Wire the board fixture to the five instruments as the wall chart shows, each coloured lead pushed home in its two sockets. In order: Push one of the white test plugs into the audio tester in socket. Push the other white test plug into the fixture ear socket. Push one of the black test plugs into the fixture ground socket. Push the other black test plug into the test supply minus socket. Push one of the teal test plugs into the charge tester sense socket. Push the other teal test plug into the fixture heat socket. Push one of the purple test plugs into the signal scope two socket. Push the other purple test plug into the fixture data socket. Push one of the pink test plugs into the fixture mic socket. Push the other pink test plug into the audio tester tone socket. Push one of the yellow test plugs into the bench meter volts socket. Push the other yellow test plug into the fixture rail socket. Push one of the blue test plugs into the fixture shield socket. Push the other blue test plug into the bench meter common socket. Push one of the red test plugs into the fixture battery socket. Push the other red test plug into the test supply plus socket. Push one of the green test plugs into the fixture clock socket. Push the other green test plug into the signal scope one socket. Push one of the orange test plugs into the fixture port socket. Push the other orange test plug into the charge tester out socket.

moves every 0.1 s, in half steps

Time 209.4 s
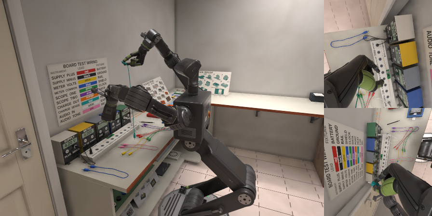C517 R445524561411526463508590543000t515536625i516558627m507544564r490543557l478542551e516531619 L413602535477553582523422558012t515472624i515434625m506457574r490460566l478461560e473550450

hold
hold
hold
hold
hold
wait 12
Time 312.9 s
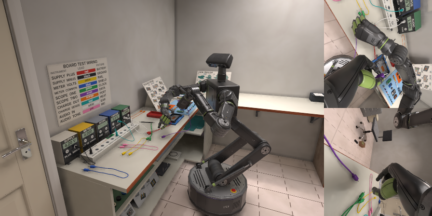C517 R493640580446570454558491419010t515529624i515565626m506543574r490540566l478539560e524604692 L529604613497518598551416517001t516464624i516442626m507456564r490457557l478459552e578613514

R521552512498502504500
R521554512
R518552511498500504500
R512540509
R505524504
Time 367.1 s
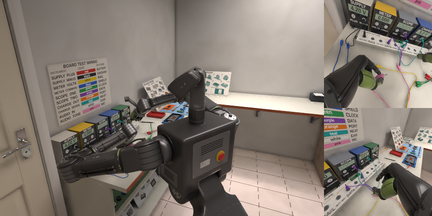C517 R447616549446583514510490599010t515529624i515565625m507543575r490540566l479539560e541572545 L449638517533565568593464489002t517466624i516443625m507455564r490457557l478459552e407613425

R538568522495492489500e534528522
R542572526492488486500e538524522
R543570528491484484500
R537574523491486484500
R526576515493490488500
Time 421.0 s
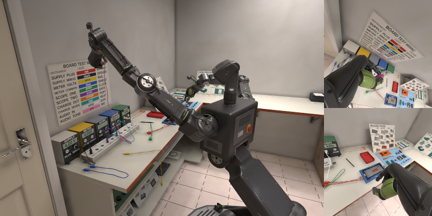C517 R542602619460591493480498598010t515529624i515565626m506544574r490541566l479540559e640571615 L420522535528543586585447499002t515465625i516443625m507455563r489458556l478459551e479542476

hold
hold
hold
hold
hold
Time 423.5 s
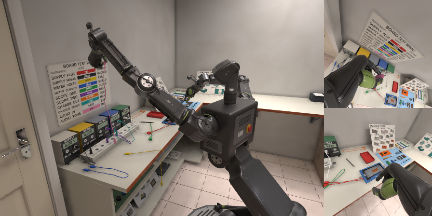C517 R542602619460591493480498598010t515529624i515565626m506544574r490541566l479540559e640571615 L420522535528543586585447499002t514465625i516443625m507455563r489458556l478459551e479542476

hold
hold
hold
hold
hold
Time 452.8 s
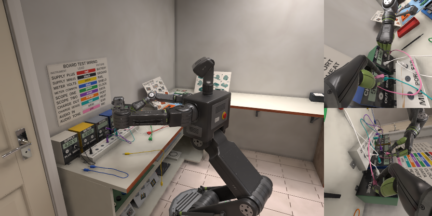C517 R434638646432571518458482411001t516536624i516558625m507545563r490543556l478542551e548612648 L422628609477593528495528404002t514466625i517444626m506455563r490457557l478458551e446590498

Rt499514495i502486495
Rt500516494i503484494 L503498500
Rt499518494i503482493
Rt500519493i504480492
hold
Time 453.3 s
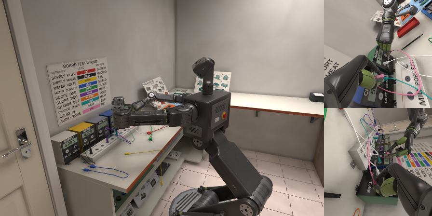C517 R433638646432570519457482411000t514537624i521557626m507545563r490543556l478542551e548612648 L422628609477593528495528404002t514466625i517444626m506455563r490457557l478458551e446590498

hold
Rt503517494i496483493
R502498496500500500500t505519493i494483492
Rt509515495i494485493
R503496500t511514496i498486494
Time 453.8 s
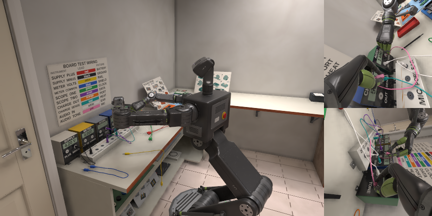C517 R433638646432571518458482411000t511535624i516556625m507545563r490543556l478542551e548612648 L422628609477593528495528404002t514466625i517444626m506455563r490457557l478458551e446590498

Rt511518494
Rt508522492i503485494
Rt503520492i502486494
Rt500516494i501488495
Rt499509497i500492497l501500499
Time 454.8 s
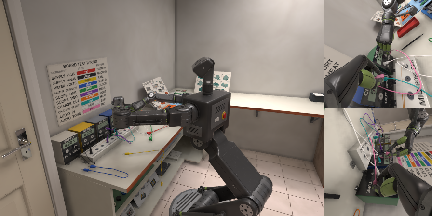C517 R433638646432571519457482411000t518536624i516558625m507545563r490543556l478542551e548611648 L422628609477593528495528404002t514466625i517444626m506455563r490457557l478458551e446590498

R500502497
R502500499t499517494i503483494l501500500
R502496499t500520492i504479491
R502492499t500524490i504476489 Lt502492498
R502492499t501525489i505474488
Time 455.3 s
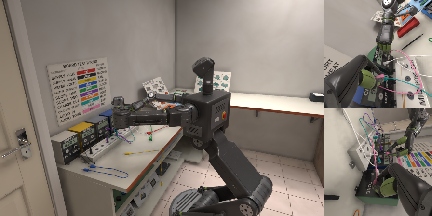C517 R433638645432571519457482411000t517537624i517558625m507545563r490543556l478542551e547611647 L421628609477593528495528404002t515466625i517444626m506455563r490457557l478458551e446590498

Rt499517494i503481493m500500499r500500499l500500499
R503498500t500515495i501483493
R504500502
Rt502518493i504480492
R501500502t502523491i504478490
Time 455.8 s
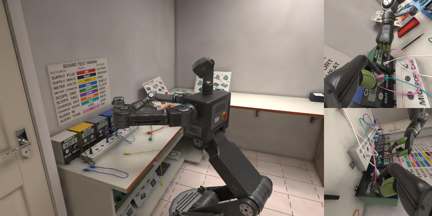C517 R433638645432571519457482411000t516536624i517557625m507545562r490543555l478542550e547611647 L422628609477593528495528404002t515466625i517444626m506455563r490457557l478458551e446590498

Rt502525490i504476489
Rt502516494i499484493
Rt504518493i501481492
Rt505523491i504477490
Rt505527488i505474487m500500501
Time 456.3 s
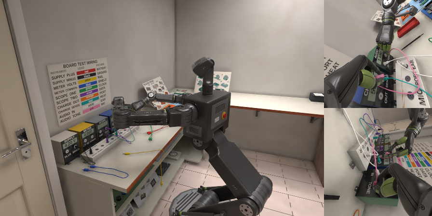C517 R433638645432571519457482411000t515536624i516557625m507545562r490543555l478542550e547612647 L421628609477593528495528404002t515466625i517444626m506455563r490457557l478458551e446590498

Rt505531486i506471485
Rt506534483i507467482
Ri507467481
hold
hold
R501500504t506535482i507466480
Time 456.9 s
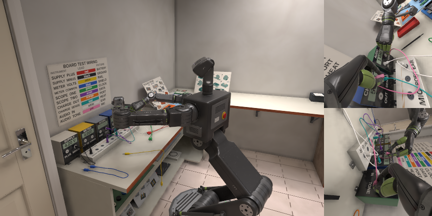C517 R433638645432571519457482411000t515537624i516557625m507545563r490543555l478542550e547612647 L421628609477593528495528404002t515466625i517444626m506455563r490457557l478458551e446590498

R499502508t506536481i507465479
R499504508
R499502508
R498500507
R496498505
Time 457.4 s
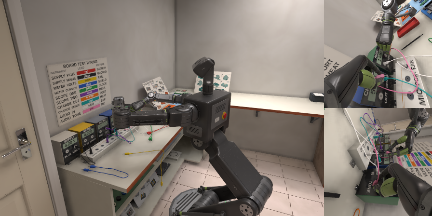C517 R432639646432571518458482411000t515537624i517557625m507545563r490543555l478542550e546611646 L422628609477593528495528404002t515466625i517444626m506455563r490457557l478458551e446590498

R496498505
R496498505
R495500506
R495504506
R496506508
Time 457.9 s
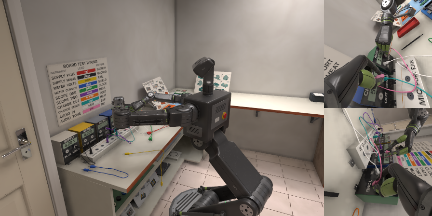C517 R432638647432571518458482411000t516537624i517557625m507545563r490543555l478542550e545611645 L422628609477593528495528404002t515466625i517444626m506455563r490457557l478458551e446590498

R498504507
R496500505
hold
R498498504
hold
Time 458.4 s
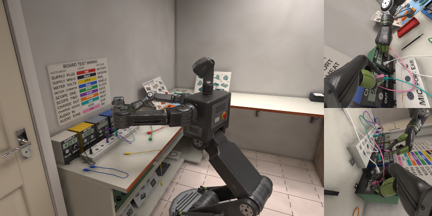C517 R431639648432571518457482411000t516537624i517557625m507545563r490543555l478542550e544611645 L422628609477593528495528404002t515466625i517444626m506455563r490457557l478458551e446590498

hold
Rt505537480i507464479
hold
hold
R499502506
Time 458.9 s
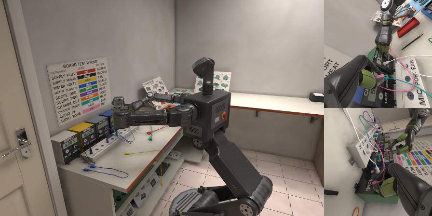C517 R431639648432571518457482411000t516537624i516557625m507545563r490543555l478542550e544610645 L422628609477593528495528404002t515466625i517444626m506455563r490457557l478458551e446590498

R498502507
R498502507
R496500505
R495498504
R497496502
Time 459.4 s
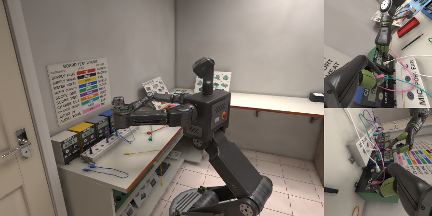C517 R430639649432571518457482411000t516537624i516557625m507545563r490543555l478542550e542610643 L422628609477593528495528404002t515466625i517444626m506455563r490457557l478458551e446590498

R497496502
R498496504
hold
R500498503
hold
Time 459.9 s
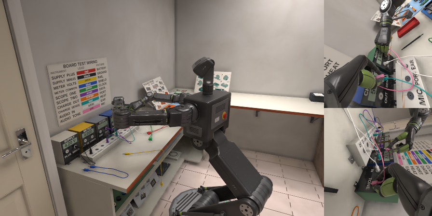C517 R430639649432571518457482411000t516537624i516557625m507545563r490543555l478542550e542609643 L422628609477593528495528404002t515466625i517444626m506455563r490457557l478458551e446590498

hold
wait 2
R499500508
R498502511
R495504514
R492504513
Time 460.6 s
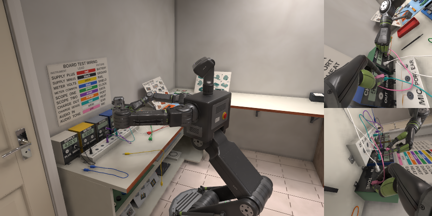C517 R430639649432571517458482411000t517537624i517557625m507545563r490543555l478542550e541609642 L422628609477593529495528404002t515466625i517444626m506455563r490457557l478458551e446590498

R492502513
R489500513
R491500514
R492498516
R492500516
R492502516
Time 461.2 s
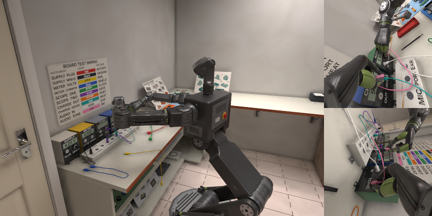C517 R430639649432571517459482411000t518537624i517557625m507545563r490543555l478542550e540608641 L422628609477593529495528404002t515466625i517444626m506455563r490457557l478458551e446590498

hold
hold
hold
Lt500492498
hold
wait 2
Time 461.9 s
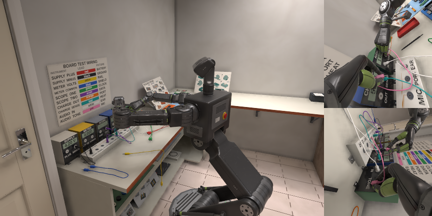C517 R430639649432571517459482411000t518537624i517557625m507545563r490543555l478542550e540608641 L422628609477593529495528404002t515466625i517444626m506455563r490457557l478458551e446590498

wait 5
R493504520
R494504522
R494506522
hold
R493504520
R493502520
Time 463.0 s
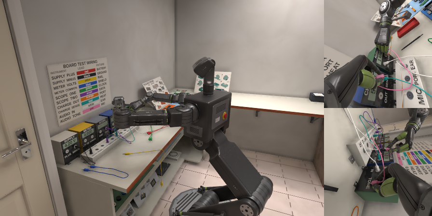C517 R430639650432571516459481411000t518538624i517558626m507545563r490543555l478542550e540608640 L422628609477593529495528404002t515466625i517444626m506455563r490457557l478458551e446590498

R491500521
R492498523
R493500525
R493502525
hold
hold
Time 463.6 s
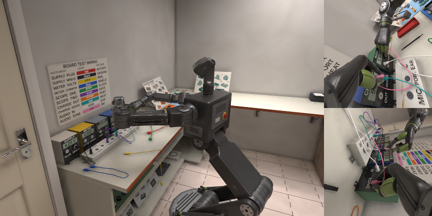C517 R430639650432571516460482410000t518539624i517559626m507545563r490543555l478542550e539608640 L422627609477593529495528404002t515466625i517444626m506455563r490457557l478458551e446590498

hold
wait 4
Lt502491497
hold
hold
hold
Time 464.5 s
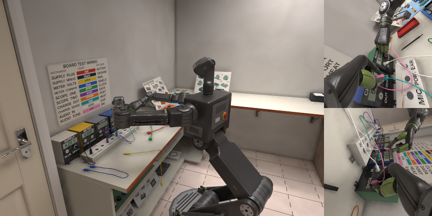C517 R430639650432571516460482410000t518539624i517559626m507545563r490543555l478542550e539608640 L422628609477593529495528404002t515466625i517444626m506455563r490457557l478458551e446590498

hold
hold
hold
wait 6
R502502513t502533483i506464480
R511502505t501528487i504469484e536514533
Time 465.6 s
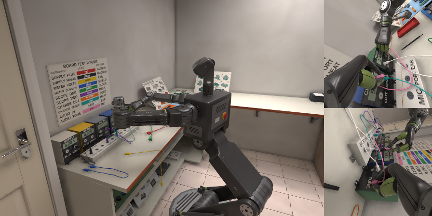C517 R430639650432571517459482411000t518539624i517558626m507545563r490543555l478542550e541609642 L422628609477593529495528404002t515466625i517444626m506455563r490457557l478458551e446590498

R515500497t500525489i504472487
R515498489t500522491i504475489
R512496489t500521492i503477490
Rt500514495i502484494m500500499
Rt500509498i500490497
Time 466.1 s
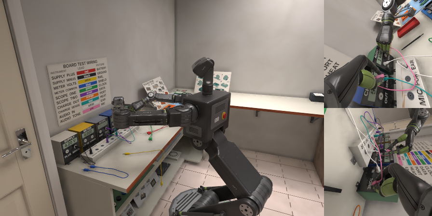C517 R432639649432571519457482411000t514537624i518558626m507545563r490543555l478542550e546611647 L421628609477593528495528404002t515466625i517444626m506455563r490457557l478458551e446590498

Rt501508498
Rl500500501
Ri501490497m500500501r500500501
Ri502491497 Lt500492498
Rt501504499i501496499
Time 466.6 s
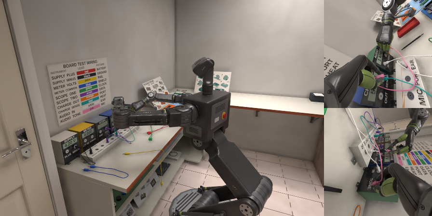C517 R432639649432571519457482411001t514536625i516558626m507545563r490543556l478542551e546611647 L421628609477593528495528404002t515466625i517444626m506455563r490457557l478458551e446590498

Rt500499500i500501500m500500499r500500499l500500499
Rt500497500i499502500m500500499
Rt500496500i499504500
Rt500491499i499508499m500499503r500499502l500500501
Rt501493499i500506499m500499504r500499504l501498505
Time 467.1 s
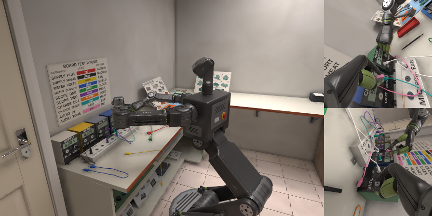C517 R432639649432571519457482411010t514530624i515565626m507544564r490542556l477542551e546611647 L421628609477593528495528404002t515466625i517444626m506455563r490457557l478458551e446590498

Rt501496500m500499508r500498507l502497505
Ri499500500m500499505r500498506l501499504
Ri499499500m499500502r500500502l500500502
Ri500499500m499499504r500500502l500500502
Rr500500502
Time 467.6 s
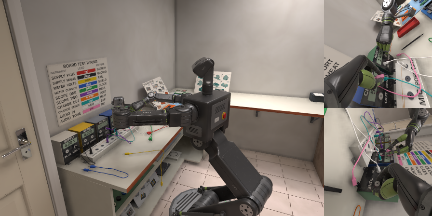C517 R432639649432571519457482411012t515527625i515566625m506543571r490541563l478540557e546611647 L421628609477593528495528404002t515466625i517444626m506455563r490457557l478458551e446590498

Rr500499503l500500502
Rm500501502r500500502l500500502
Rr500500502
hold
Rm500501501l501500501
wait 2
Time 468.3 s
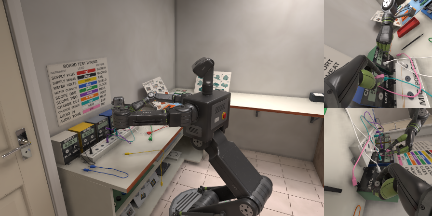C517 R432639649432571519457482411013t515527625i515566625m506544574r490540566l479540559e546611647 L421628609477593528495528404002t515466625i517444626m506455563r490457557l478458551e446590498

R502498493
R502498486
R503500483
R503498488
R504498495
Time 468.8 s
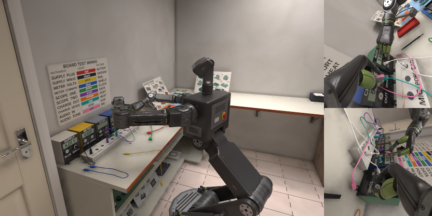C517 R432640646432571519457482411013t515527625i515566625m506544574r490540566l479540559e547611647 L421628609477593528495528404002t515466625i517444626m506455563r490457557l478458551e446590498

hold
Lt502491498
hold
hold
R502496499t500506500i500496500
hold
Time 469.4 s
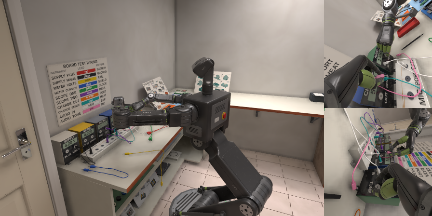C517 R432640646432571519457482411011t515528625i515566625m506544574r490540566l479540559e547611647 L421628609477593528495528404002t515466625i517444626m506455563r490457557l478458551e446590498

Rt500506500i500496500
Rt500506500i500495500
Rt500505500i500495500
Rt500505500i500495500
Rt500505500i501495500
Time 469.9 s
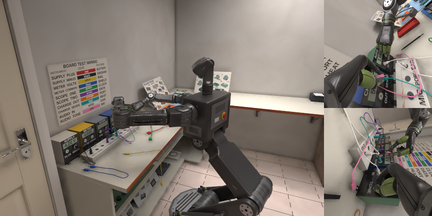C517 R432640646432571519457482411000t515537625i516558626m506544574r490540566l479540559e547611647 L421628609477593528495528404002t515466625i517444626m506455563r490457557l478458551e446590498

Rt500506500i501495500
Ri501495500
Rt500502499
Rt501507498i501493498m500500499r500500499l500500499
Rt501514495i502488495m500500497r500500497l500500497
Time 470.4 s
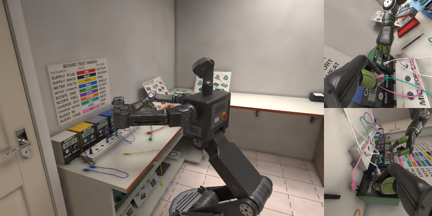C517 R432640646432571519457482411000t515542625i517553626m506544574r490540566l479540559e547611647 L421628609477593528495528404002t515466625i517444626m506455563r490457557l478458551e446590498

Rt500506498i500495498
Rm500500497r500500497
Ri501496499m500500497r500500497l500500498
R509488498i501496499m500500497l500501498 L503498500500502503500
R518472497r500501498 L504498499500502507500
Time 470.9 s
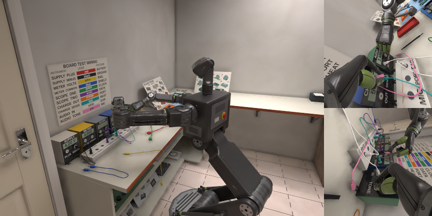C517 R433638646432571519457482411000t514543624i517554626m506544569r490540561l478540555e547611647 L421628609476593529494528404002t515466625i517444626m506455563r490457557l478458551e446590498

R525448494t501504498 L511496495499504516500
R534428485500500503500 L517494485496506525500
R530430473499502508500e532476531 L521494475496508532500
R516450461496506515500e527486523 L531494465494508536500
R499476451497508522500 L534496458493508538500
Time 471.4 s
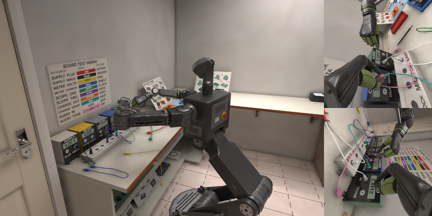C517 R438623639426565520456477413000t515542624i517553626m506544568r490541560l478541555e556606655 L426627603453584528481521404002t515466625i517444626m506455563r490457557l478458551e447589491

R484500445496510525500i501497499 L534498455491508539500t501490497i501510496
R480512453498508521500 L530512460490508534500t501488496i501512495
R489506471498504514500 L523532471490506527500t501486496i501513495r500500499
R498502491 L515540484493504518500t501488496i502511496m500500499
R502500499500500503500t500504499 L508536494t501492498i501508498
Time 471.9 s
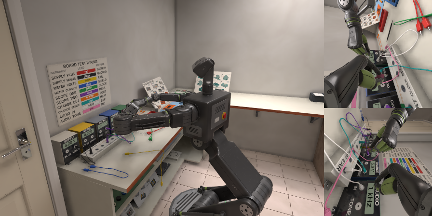C517 R434625631420555523455470416000t515542624i517554626m506544568r490541560l478541555e556610654 L431633595435572527471509405002t515466625i516444625m506455563r490457556l478458551e449592483

R503498500 L503524500
Lm500500501
Lr500500501
hold
hold
hold
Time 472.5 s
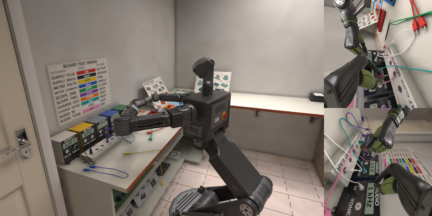C517 R434625631419554523456470416000t515542624i517554626m506544568r490541560l478541555e556610654 L431635595436572527471509405002t515466625i516444626m506455564r490457557l478458552e449593483

L501506502500498507500t501490497i502510496
L501516504499498513500m500500499r499500499
L500528510500498517500
L498532511501498522500t501489497
L500526507500500517500t501488496i501510496
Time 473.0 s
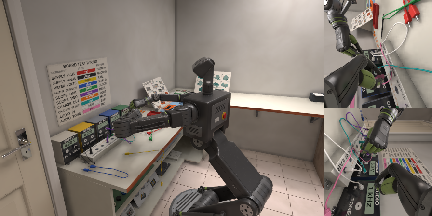C517 R434625631419554523456470416000t515542624i517554626m506544568r490541560l478541555e556610654 L430642597426562526472506404002t515466625i517444625m506455563r489457556l478458551e449598486

L502514503502500509500t501489497i501509497l500500499
L503504500501500504500
Lt501490497
hold
Ri500497499
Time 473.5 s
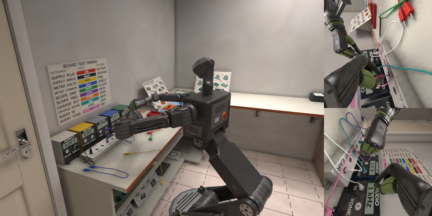C517 R434625631419554523456470416000t515542624i517554626m506544568r490541560l478541555e556610654 L430643597424560526471506404002t515466625i516444626m506455563r489457556l478458551e449600487

hold
hold
Rt500503499
hold
hold
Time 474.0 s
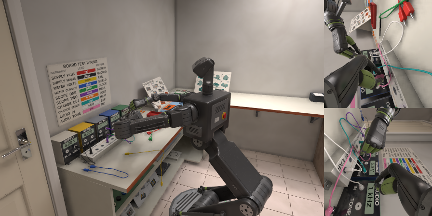C517 R434625631419554523456470416000t515542624i517554626m506544568r490541560l478541555e556610654 L430643597424560526471506404002t515466625i516444626m506455563r489457556l478458551e449600487

hold
L504500502
L505502504
L504504502
L503504500
L503504500
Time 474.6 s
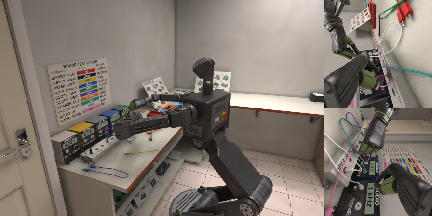C517 R434625631419554523456470416000t515542624i517554626m506544568r490541560l478541555e556610654 L430644597424560526471506404002t515466625i516444626m506455563r489457556l478458551e448601487

L503504500
hold
hold
hold
L502500499t502486496i503515494l501500501
L502502499t501483495i503518493
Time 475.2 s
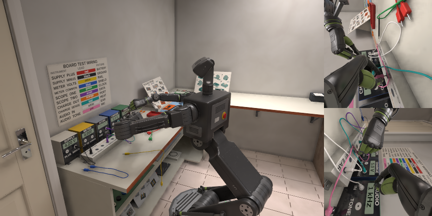C517 R434625631419554523456470416000t515542624i517554626m506544568r490541560l478541555e556610654 L430645597424560526471506404002t514466625i516444625m506455563r489457556l478458551e448601487

L499504498t502483494i503518492l501500500
L499504498t503479492i504521490
Lt504476490i505525488
L504502499t504472489i505527486
L507502500t505469486i506530483
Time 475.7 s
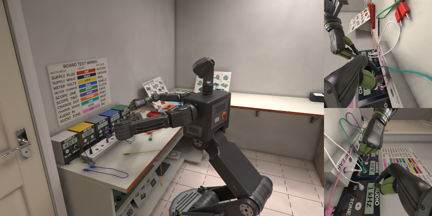C517 R434625631419554523456470416000t515542624i517554626m506544568r490541560l478541555e556610654 L430645597424560527471506405000t513465624i516445625m506455563r489457556l478458551e448601487

Lt506466484i507533481e498494504
Lt507465483i507535479
L499500498
hold
hold
